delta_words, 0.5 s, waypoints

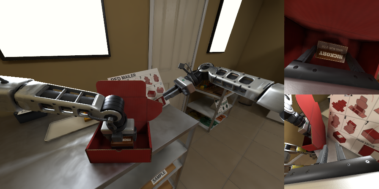R 120 212 426, -81 58 -4, -4 1 100, 25. L -86 352 293, -1 95 31, 100 1 1, 94. Base. Camera 1258, 0 43 90, 100 0 0

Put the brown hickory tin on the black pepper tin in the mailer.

R right 0 L down 4 near 1 open 11 B500500500
